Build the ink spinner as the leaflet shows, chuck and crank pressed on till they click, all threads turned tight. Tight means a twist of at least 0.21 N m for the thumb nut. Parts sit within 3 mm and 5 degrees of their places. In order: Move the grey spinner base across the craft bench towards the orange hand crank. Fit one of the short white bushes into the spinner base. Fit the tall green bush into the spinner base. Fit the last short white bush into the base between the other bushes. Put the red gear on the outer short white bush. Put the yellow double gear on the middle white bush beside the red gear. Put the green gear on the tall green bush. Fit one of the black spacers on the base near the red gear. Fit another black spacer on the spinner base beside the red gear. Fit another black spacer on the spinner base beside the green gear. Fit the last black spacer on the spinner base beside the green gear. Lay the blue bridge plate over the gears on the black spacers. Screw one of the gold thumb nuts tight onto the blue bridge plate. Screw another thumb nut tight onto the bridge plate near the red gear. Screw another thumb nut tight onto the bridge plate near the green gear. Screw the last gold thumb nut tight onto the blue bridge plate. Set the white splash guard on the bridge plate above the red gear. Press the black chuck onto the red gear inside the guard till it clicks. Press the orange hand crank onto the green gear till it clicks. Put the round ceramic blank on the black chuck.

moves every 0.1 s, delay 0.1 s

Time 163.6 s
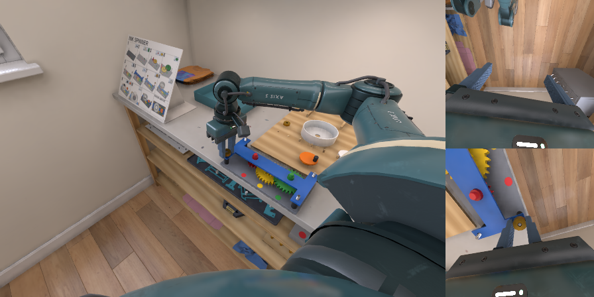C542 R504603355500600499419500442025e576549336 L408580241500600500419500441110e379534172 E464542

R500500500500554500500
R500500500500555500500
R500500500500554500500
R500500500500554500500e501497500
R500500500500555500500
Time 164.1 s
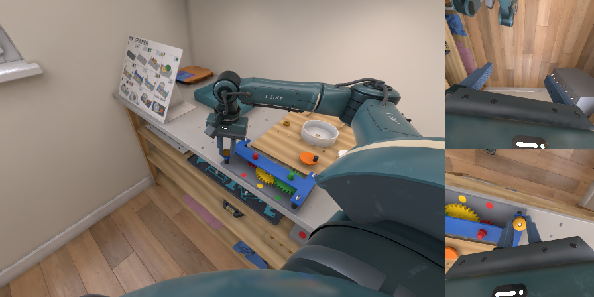C542 R504603355500600499406500534025e576550336 L408580241500600500419500441110e379534172 E464542

R500500500500555500500
R500500500500554500500
R500500500500554500500
R500500500501555500500
R500500500501555500500
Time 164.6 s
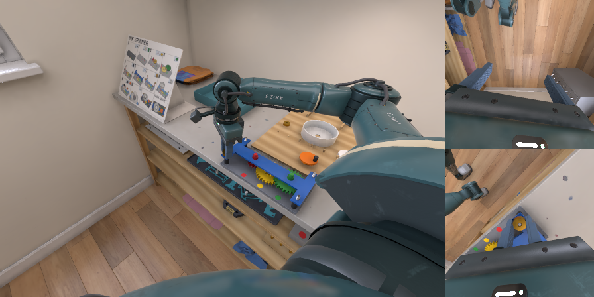C542 R504603355500600499486501599025e576550336 L408580241500600500419500441110e379534172 E464542

R500500500500555500500
R500500500500554500500
R500500500500554500500
R500500500500555500500e500499500
R500500500500555499500
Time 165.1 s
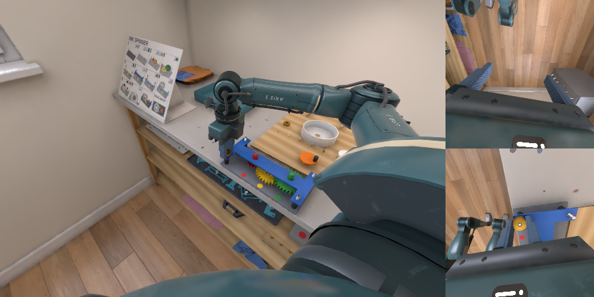C542 R504603355500600499575501566025e576551336 L408580241500600500419500441110e379533172 E464542

R500500500500554499500
R500500500500554500500
R500500500500554500500
R500500500500555499500e499497501
R500500500500555499500
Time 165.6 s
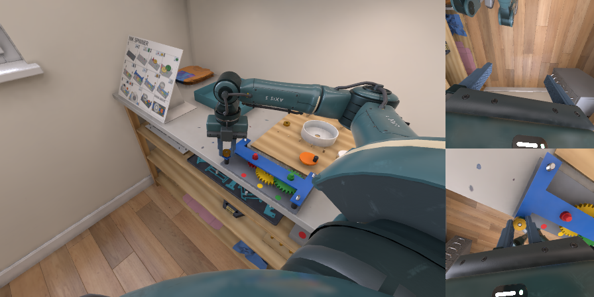C542 R504603355500600499597500475025e576551336 L408581241500600500419500441110e379534172 E464542

R500500500500555500500
R500500500500554500500
R500500500500555500500
R500500500500555500500
R500500500500551500500
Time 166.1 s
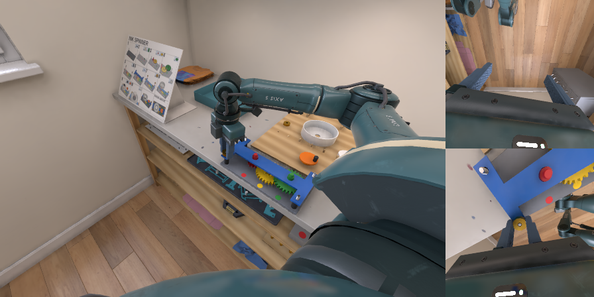C542 R504603355500600500541500409025e576551336 L408580241500600500419500441110e379534172 E464542

R500500500500532500500
R500500500500513500500
hold
hold
R500500500500499500510
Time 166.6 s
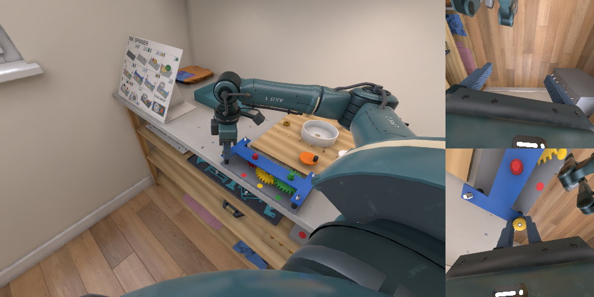C542 R504603355500600500504500400025e576552336 L408580241500600500419500441110e379534172 E464542

hold
hold
hold
R500500500500497500500
R500500500500479500500
